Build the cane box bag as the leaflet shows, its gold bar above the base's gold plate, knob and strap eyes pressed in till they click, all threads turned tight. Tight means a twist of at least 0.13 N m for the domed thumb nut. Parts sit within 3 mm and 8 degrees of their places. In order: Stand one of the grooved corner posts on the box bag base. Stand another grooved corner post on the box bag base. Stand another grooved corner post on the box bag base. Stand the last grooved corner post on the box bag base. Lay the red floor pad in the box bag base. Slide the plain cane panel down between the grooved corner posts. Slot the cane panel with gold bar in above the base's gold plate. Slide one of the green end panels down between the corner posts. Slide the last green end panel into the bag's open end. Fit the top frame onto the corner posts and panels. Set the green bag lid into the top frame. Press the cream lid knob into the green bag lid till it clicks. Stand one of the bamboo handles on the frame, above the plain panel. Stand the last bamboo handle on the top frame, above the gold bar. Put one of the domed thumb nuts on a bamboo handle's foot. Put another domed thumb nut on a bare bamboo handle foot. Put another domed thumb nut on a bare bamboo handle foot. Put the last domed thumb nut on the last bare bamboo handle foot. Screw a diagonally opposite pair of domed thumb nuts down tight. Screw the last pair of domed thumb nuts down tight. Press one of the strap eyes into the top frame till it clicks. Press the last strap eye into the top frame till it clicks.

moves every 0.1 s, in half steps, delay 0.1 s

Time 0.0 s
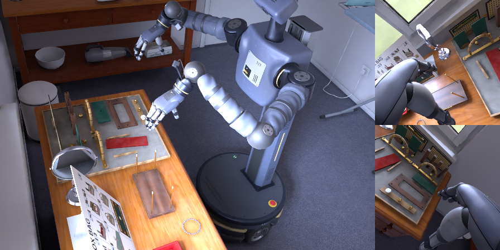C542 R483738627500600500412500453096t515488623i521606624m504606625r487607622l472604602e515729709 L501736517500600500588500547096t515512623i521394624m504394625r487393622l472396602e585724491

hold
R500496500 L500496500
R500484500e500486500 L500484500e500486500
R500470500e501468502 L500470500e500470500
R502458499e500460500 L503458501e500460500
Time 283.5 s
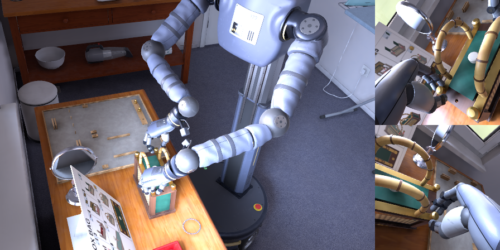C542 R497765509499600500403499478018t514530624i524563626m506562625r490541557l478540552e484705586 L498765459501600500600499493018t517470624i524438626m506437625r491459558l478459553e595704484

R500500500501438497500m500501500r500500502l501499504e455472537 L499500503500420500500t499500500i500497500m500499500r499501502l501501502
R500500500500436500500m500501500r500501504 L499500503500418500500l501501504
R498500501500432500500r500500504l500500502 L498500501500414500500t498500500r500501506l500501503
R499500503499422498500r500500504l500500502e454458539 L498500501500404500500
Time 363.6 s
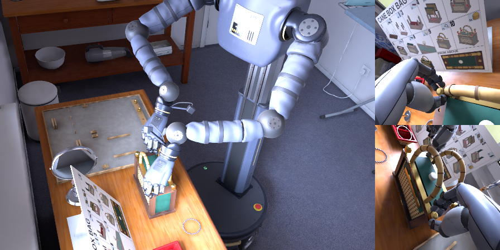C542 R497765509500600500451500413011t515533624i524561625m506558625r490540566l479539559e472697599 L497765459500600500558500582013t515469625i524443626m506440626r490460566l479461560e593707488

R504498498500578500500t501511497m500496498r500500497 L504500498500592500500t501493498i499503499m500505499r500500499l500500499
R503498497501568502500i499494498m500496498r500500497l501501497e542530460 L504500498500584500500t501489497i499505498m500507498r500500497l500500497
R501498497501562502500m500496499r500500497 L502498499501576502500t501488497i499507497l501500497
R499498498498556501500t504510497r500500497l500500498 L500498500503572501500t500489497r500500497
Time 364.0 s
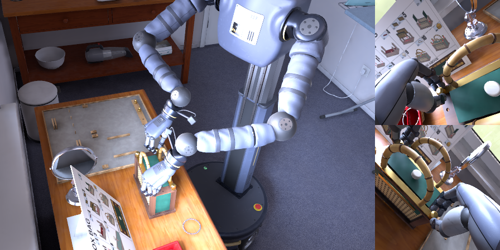C542 R498765509500600500413500450009t513535624i523560625m506557624r490540561l479540555e481705591 L497765459501600500595499531009t516467624i524444626m507441626r490460564l479461557e597701480

R499498498498552501500r500500497l500500498 L500498500500570500500m499506497r500500497l501499498
R499498498500556500500 L499498498501568502500l501500498
R499498498500574500500r500501498l500501498e553514451 L499498498503564501500r500500497l500500498
R499498498501584502500 L499498498501556502500t499491497i498506498m500505498l500500498
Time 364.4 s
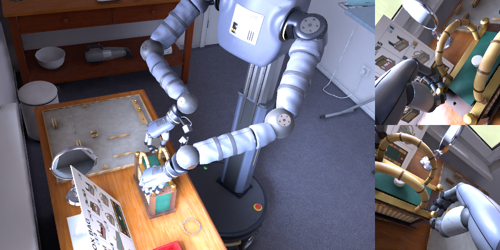C542 R498765509501600499400501491009t514535624i524560625m506557625r490540558l479540553e491709583 L497766459501600500598499480008t516466624i524444625m506442625r490460561l479461555e589697481

R502498499503558501500 L500496500501534502500t499489497r500499497l500500498
Rr499501499l500501499 L501496502500512500500t499491497m500504498l500499498
Lt499492498i499505499r500499498
Lt498493498i499505498m500504498
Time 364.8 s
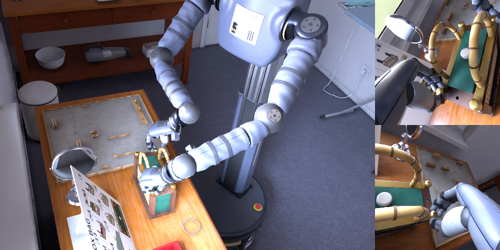C542 R498765509500600500403500525009t515535624i524561625m506557625r490541557l478541552e497710578 L497765459500600500592500460009t516467624i524444625m506442625r490459558l479460552e585696482

Rm500498499r500502499 Lr499499499l500499499
R500498500 L500498500
Rt501505499i499497499m500499500r500501500 Lt500496499i499502499m500502499
Rt501500500i500500501m500499500r500499500 Lt501500500i500500501m499500500r501501500l500501501
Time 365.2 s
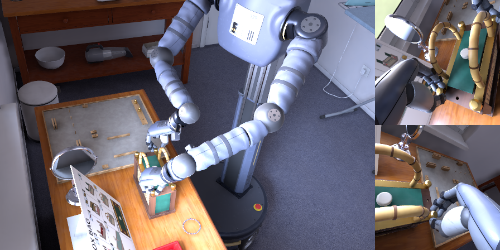C542 R498765509500600501403500525009t515535624i524561625m506557625r490543556l478541551e497710578 L497765459500600500592500460009t515467624i524444625m506442625r490458557l478459551e585695482

R500498500498478501500t500498500i500501500m500501500 L500498500500486500500t500502500i500499500m500499500
R498498501498436501500t500497500i500503500m500503500r500499500 L500498500500466500500t500503500i500498500m500497500
R500498500500420500500t500497500i500504500m500505500e435480547 L503500501499448498500t500503500i500496500m500496500
R501500502500430500500i500503500 L502502504499436498500t500503500i500492500m500495500r500500502l501500502e550526496
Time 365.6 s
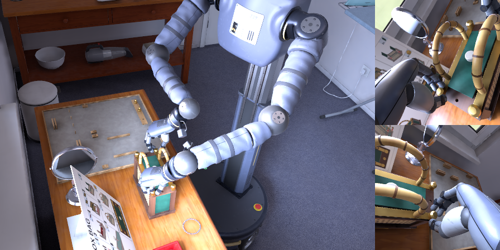C542 R497765509499600500401499488016t515531624i524564626m506560625r490542556l478541551e488708585 L497765459501600500598499482016t516470625i524441626m506438625r491460557l478460552e591697480

R501502502499444498500i500500499m500504500r500499502l500499502 L501502502500430500500t500501500r499500504l501502503
R501500502499446498500t500499500m500503500r500499506l500499503 L500500500501428502500i500496500r500501504l501501505
R500498500500444500500l501497504 L500498500501426502500i500499500r500500505
R498500501500440500500t500499500l501499505 L499500503500422500500r500500504l500500503
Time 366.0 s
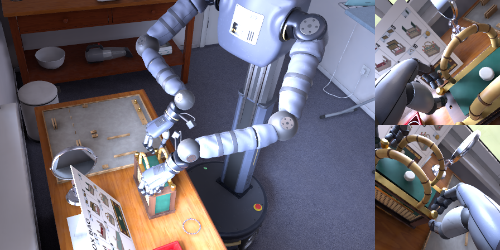C542 R498765509499600500415499447019t515530624i524564625m506564625r490540561l478540554e480704593 L498765459500600501594499535022t516472625i524435626m506435625r491460562l479461557e598703481

R498500501499432498500t500499500m500501500r500500502e455464537 L497500503497414499500m501500500r499499503
R499500503499420498500r500500502l500500503 L498500501497404499500t499500500r499500502l500500502
R499498503500436500500r500500502 L499500498500422500500
R498500501500470500500r500500502 L500502500500462500500r500500501
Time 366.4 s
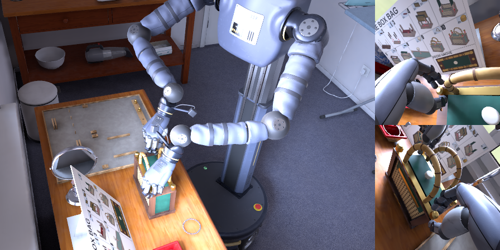C542 R497765509499600500452500412020t515529624i524565625m506565625r490540564l479539559e471697600 L497765459499600500556500583021t514471625i524435626m507435625r490460565l479461559e592709490

Ri500500501r500500502l500500501
Lt502500500
hold
Lt501500500
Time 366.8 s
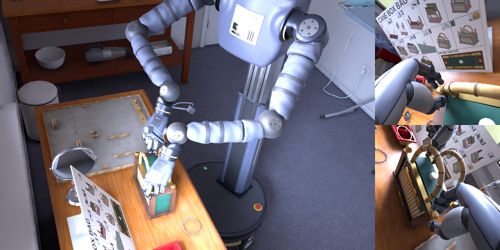C542 R498765509500600500455500411020t515529624i524565626m506565625r490540566l478539560e471696600 L497765459500600500552500585021t515471624i524435626m507435625r490460566l479461560e591709490

Rt500504500i500494499m500495500 Lt500495500i500506500m500505500
R500500500499498498500 L499498503499498498500
Rt500504500i500497500m500495500 Lt500495500i500506500m500505500
R500500500500498500500t500504500i499501500m500501500 L500500500500498500500t500495500i500506500m500500499
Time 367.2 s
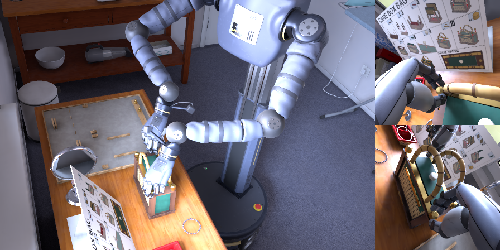C542 R497765509500600500456500410013t515533624i524561625m506561625r490540566l478539560e470696600 L497765459501600500552500586013t515467625i524440626m507438626r490460566l479461560e590709490

Rm500501500 Lt500501500
Rt500501499i500497499m500498499 Lt500496499i499502499m499504499
R501500502500510500500t501504498i500494498m500494498r500500499l501500499 L503500501500512500500t501492497i498504498m499507498r500500497l500500498
R500500500500544500500t501505498i499493498r500500497l501500497e522520480 L503500501500552500500t501493498i498503498l501500497
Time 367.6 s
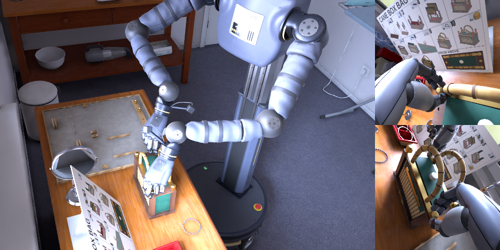C542 R497765509500600500454500411011t515534624i524561625m506560625r490540566l479539559e471696600 L497765459500600500554500584010t515466624i524442626m506439626r490460565l479461559e591709490

R502498499500574500500i499495499 L503500501500586500500t501492497i499504498r500500497
R504498498500576500500t501507498r500500497l501500497 L504498498502590499500m500504499r500500497l501499497
R502498499501568502500t501508498i499496499r500500497l501500497 L503498497503582501500t498491497
R500498500501562502500t502510497i499495498m500496498e539524459 L501498497501578502500t497490497i499505498m500505498r500500497l500500498
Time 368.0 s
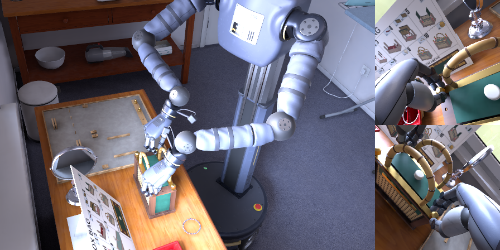C542 R498765509500600500416500446010t514534624i524559625m506559625r490540562l479539555e480704593 L498765460501600500593499537009t518465624i524442625m506440625r490460561l479460555e597703482

R500498500500556500500r500500497l500500498 L499498498501574502500r500499497l500500498
R500498500500554500500t501506498i499497499m500497499l500500498 L498498496501572502500t496490497l500500498
R500498500500558500500r500501497l500501498 L500498496500570500500i499504499r500499497l500499498
R500498500502576499500e555516450 L499496498500564500500
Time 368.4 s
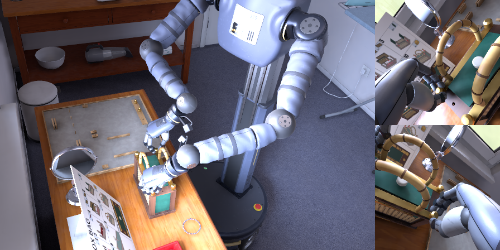C542 R498765509501600499401500487010t515535624i524560625m506559625r491540558l479539553e488709586 L498765459501600500599499484008t518465624i524443625m506440625r490459558l479460553e592698480

R500498500503582501500t501506499l500501499 L499496498501552502500
R501500502503550501500r499501499l500501499 L499498498501528502500t495491497r500499499l500499499
R501498502
L500496500500502500500
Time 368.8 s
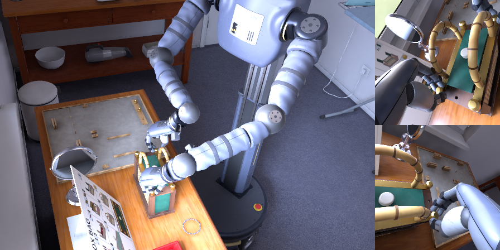C542 R498765509500600500403500525010t514534624i524559625m506559625r490542557l479541552e497711579 L497765459500600500592500461008t518464624i524442625m506440625r490458556l478459551e586696482

Rt502507498r500501499l500501500 Lt494491496r499499499
Rt502509497i499496499
Rt501506498i499497499m500498499 Lt496494498i499504499m500503499
Rt500501500i500499500m500499500l500499500 Lt499499500i500501500m500501500r501500500
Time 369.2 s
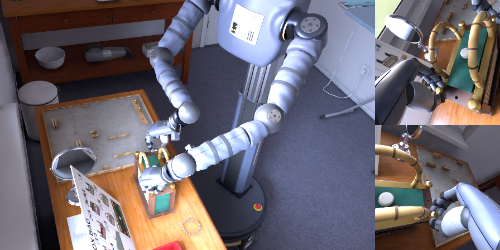C542 R498765509500600500403500525010t515535624i524560625m506559625r490542556l478542551e497711578 L497765459500600500592500460009t517464624i524442625m506440625r490457556l478459551e585696482

R498498501498486501500t500498500i500501500m500501500r500499500 L500498500500492500500t500501500i500499500m500499500
R498498501498448501500t500497500i500503500m500503500 L500498500500472500500t501502500i500498500m500498500
R501498502500420500500t500497500i500504500m500504500e440482547 L500500500499452498500t500503500i500497500m500496500
R501500502500426500500 L501502502499438498500t500503500i500497500m500496500e550522494
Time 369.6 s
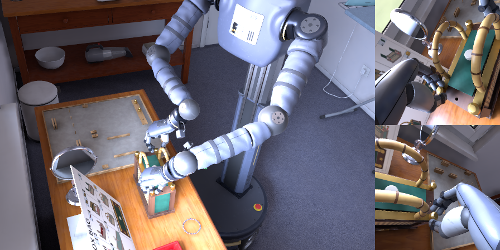C542 R497765509500600500400500492016t515531624i524562625m506562625r490541556l478541551e489709584 L497765459501600500598499479014t517467624i524438626m506437626r491457556l478459551e591698481

R501502502500440500500t500498500m500502500r500500501l501500501 L501500502500432500500i499498499m500498500e545528503
R500500500500446500500r500499502l500500503 L501500502501430502500i499498499r500501502l500501501
R500498500499444498500i500501500m500501500r500499505l500499503 L500500500500426500500t499501500i500498500r499501502
R501500502499440498500l501499506e458472535 L501502502500424500500t498502500r499502506l501502505
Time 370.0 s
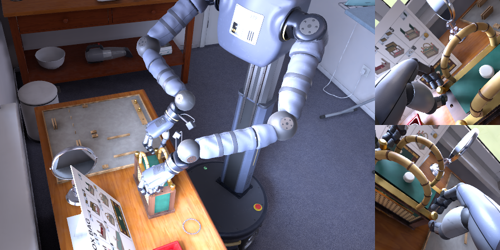C542 R498765509500600500413500450020t514529624i524564625m506564625r490540559l478540554e480705592 L498765459501600501595499531019t517470624i523436625m506435626r490458557l478459552e597703482

R499500503500434500500 L499498503498418501500r500500504l500500504
R498500501500422500500r500500502 L498500501497406499500m501500500r500500503l500501503
R500500500499428498500r500500502e460458533 L498500501499412498500r500500502l500500502
R500498500499460498500r500500502l500500501 L498500501500450500500r500500502
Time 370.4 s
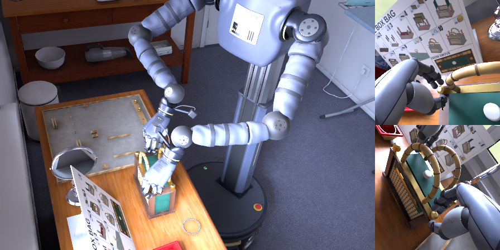C542 R498765509500600500451500413020t514529624i524564625m506564625r490540563l479539558e471697599 L497765460500600500558500582021t516471624i524435626m506435626r490459562l478461556e592709490

R500498500499488498500r500500502 Lr500500502l501500502
R504500498r500500502 L504502498499498498500r500500502
Rr500500502 Lr500500502l500500502
Ll500500501
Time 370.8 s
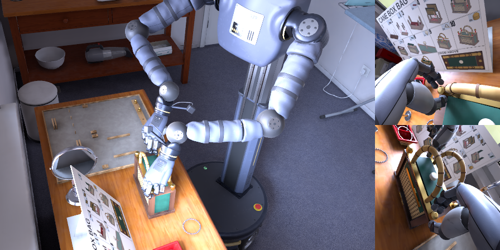C542 R498765509500600500456500410021t514529624i524565625m506564625r490540565l479539559e470695600 L498765459500600500552500586021t516471624i524435626m507435626r490459565l479461559e590710491

Lr500501501
Rt501502500i500498500m500498500 Lt499499501i500503500m500503500
Rt501505500i500495500m500495500 Lt500496501i500505500m500506500
Rm500495500 L500500500t500496500i500506500
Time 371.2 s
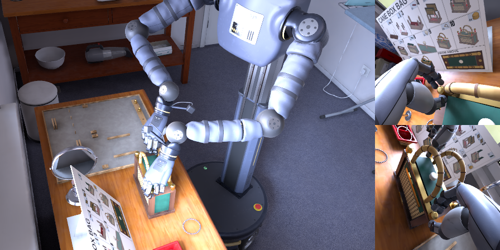C542 R497765509500600500456500410016t515531624i524562625m506562625r490540566l479539559e470695600 L497765459500600500552500585017t515470625i524438626m507438626r490460566l478461559e590710491

R500500500500502500500t500504500i500495500m500495500 Lt500494500i500506500m500506500
R500500500t500499500i499499500m500499500 L498500501500502500500t500494500i500500499m500501500
Rt500504499i499498499m500498499r500500499 Lt500499499i499503499m500502499
R501500502500504500500t501509497i499496498m500497498r500500497l500500498 L501500502500504500500t501495498i499505499m499504498r500500499
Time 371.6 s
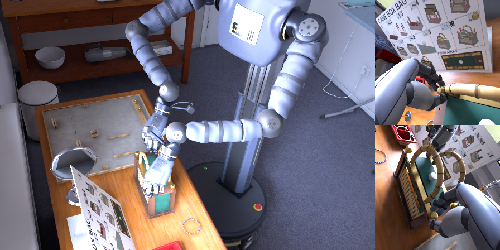C542 R497765509500600500455500411013t515532624i524560626m506560626r490540566l479539559e470696600 L497765459500600500553500585011t515466625i524440625m507440626r490460566l478461559e590709491

R500500500500532500500t501512496i499495498m500495497 L500500500500536500500t501492497i499506499m499505498r500500497l501500497
R500500500500568500500t501510497r500500497l501500497 L501500502502578499500
R502498499501578502500t502510497i499495499m499495498r500500497e544540460 L503498501503592501500r500500497
R502498499501570502500m499494498r500500497l501501498 L502500499501584502500t499492497i499506498r500500497l500500498
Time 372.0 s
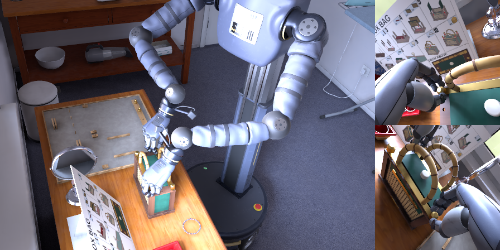C542 R498765509501600500424500435011t514534624i524559625m507560625r490540562l479540556e477702595 L497765459501600500585499553009t517466624i524440626m506442625r490460563l479461556e596706485

R499498498500562500500r500500497l500500498 L502500499501578502500t498491497i499507497m500504498l500500498
R498500501500558500500r500500497l500500498 L500498500500576500500t498490497i498508497r500500497l501499498e491462473
R498498501501556502500 L500498500500572500500t497490497l501499498
R500498500501556502500r500501498l500501498e540514461 L502498499500570500500t497492498i499507498m501503499r500499497l500499498
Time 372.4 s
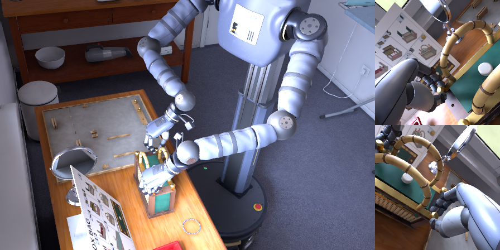C542 R498765509501600500403500474010t514534624i524558625m506559625r490540558l479540553e486708588 L497765459501600499600499499009t517466624i524440626m505443625r490460559l479460554e594700480

R499498498500570500500 L500498500503566501500t496490497i499508498l500500498
R499498498500584500500 L498498501503558501500t498492497m501502499l500499498
R502498499501562502500t504511497r499501499l500501499 L499498503500536500500t498493498m500499500r499499499l500499499
L502498504498514501500t499493498i498508497
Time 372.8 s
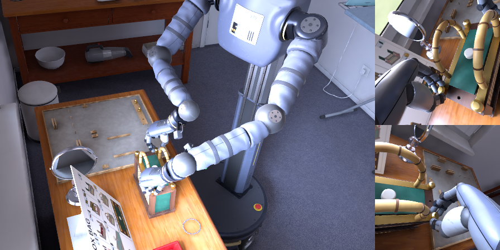C542 R497765509500600500403500525010t513534624i524558625m506559625r490541557l478541552e497711579 L497765459500600500592500460009t514466624i524440626m506444624r490459557l479459551e584696482

R501498502500504500500 Lt500492498r500498499
Rr500502499 Li499506498m500501500
hold
hold
R500498500 L500496500i498507498m500502499
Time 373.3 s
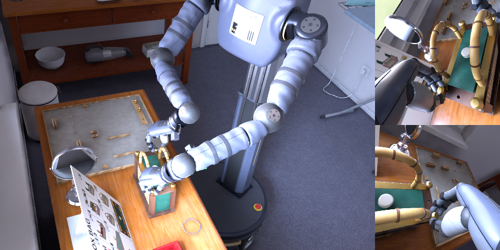C542 R498765509500600500403500526009t515534624i524558625m506560625r490543556l478542551e497711579 L497765459500600500591500459009t514466624i524440626m506443625r490457556l478458551e585696482

R500496500 L502496499t501492498
L502496499
Lt501491497i498508497
Lt501490497i498509497m500503499
Lt501489497
Rt501505498i500498499m500496498 Lt501494498i499505498m500502499
Rt500501500i500499500m500499500 Lt500499500i500501500m500500499
Rt500499500i500501500m500501500 Lt500502500i500499500m500498500
Rt500498500i500503500m500503500 Lt500503500i500498500m500497500
R503500501500484500500t500497500i500504500m500504500e483494507 L501498502500498500500t500504500i500497500m500496500
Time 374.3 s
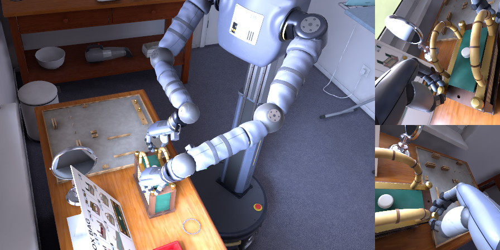C542 R497765509500600500404500526013t515533624i524559625m506561626r490543556l478542551e497711578 L497765459500600500591500459013t514467624i524438626m506441625r490457556l478458551e585696482

R501500502500450500500 L501500502500492500500t500504500i500495500m500495500r500501502l500501501
R500500500500424500500i500503500 L501502502500488500500t501502500i500497499
R499500503500414500500r500499502l500498504e438478553 L499502503500486500500i499499499r500502506l500502505
R501500502499414498500t501499500r500498506l500499503 L499500503502486499500r500501504l500500504
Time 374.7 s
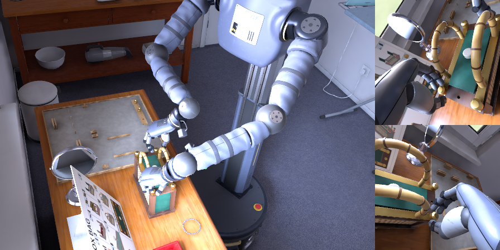C542 R498765509500600500401500486019t514530624i524563625m506565626r490543556l478542551e486708587 L497765459500600500594500465021t515471624i524434626m506436625r490458558l478460553e587697482

R501500502499414498500r500499504l501498504e438464553 L500500500500486500500i500501500l500501503
R501502502500430500500i500501500r500497504l501498503 L502502499500490500500r500500502l500500502
R500500500500464500500r500498504l501499503
R502498499499490498500 Lr500500502l501500502
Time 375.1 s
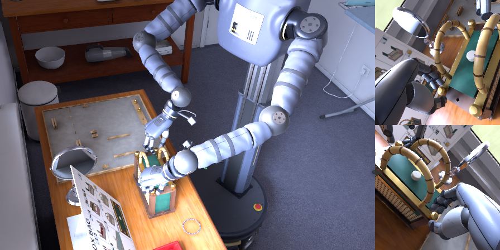C542 R497765509499600500423500436020t515529624i524564625m506565626r490540562l479539556e477702595 L497765459500600500596500474021t515471624i524435625m506436625r491459563l478460557e589698481

Rl500500502 L500498500r500500502
Rr500501501
Rr500501501 Lr500500502l500500501
Rr500501501
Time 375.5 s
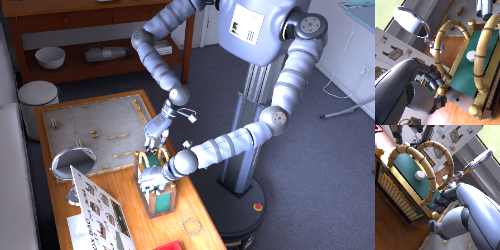C542 R498765509500600500424500435020t515529624i524565625m506565626r490540565l479539559e477702595 L497765459500600500596500473021t515471624i524435625m506436625r491460566l479461559e589698481

R500502500l500501501 L500502500
Rr500500501
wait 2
R500502500500498500500 L501500502500498500500
R499502503500496500500 L501500502500496500500
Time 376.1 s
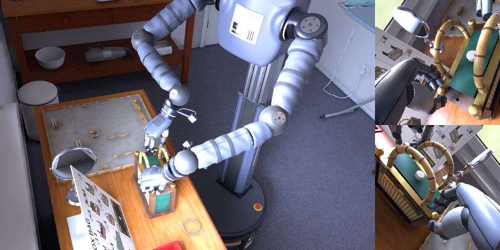C542 R498765509500600500424500435020t515529624i524564625m506565626r490540566l478539560e477702595 L497765459500600500596500474021t515471624i524435625m506436625r491459566l479461559e589698481

hold
hold
hold
hold
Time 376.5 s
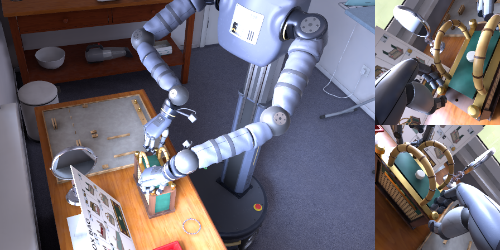C542 R497765509500600500425500433020t515529624i524565625m506565626r490540566l478539560e477702596 L497765459500600500597500475021t515471624i524435625m506436625r491459566l479461559e590698481

Rt500503500i500497500m500495499 Lt500496500i500504500m500504500
Rt500504500i500496500m500494499 Lt500495500i500505500m500505500
Ri500496500m500494499 Lt500495500i500505500m500505500
Rt500504500i500496500m500498500 Lt500495500i500505500m500505500
Rt500499500i500496500m500501500 Lt500501500i499500500m500505500
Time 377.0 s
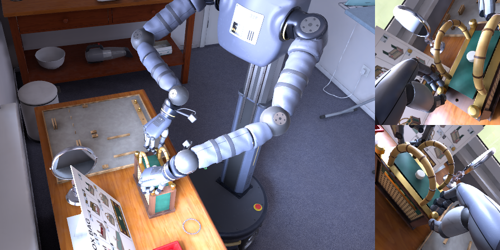C542 R497765509500600500425500433013t515532624i524561625m506560625r490540566l478539560e477702596 L497765459500600500597500475012t515467625i524439626m506440626r491459566l479461559e590698481

Ri500495500 Lt500495499i499503499m500502499
Rt500505499i499498499m500497499 Lt501485495i498508497m500506496r499500498l500500498
Rt501515496i498494497m500492497r500500497l501500498 Lt502480493i499510497m499507496r499500497
Lr500500497l501500497
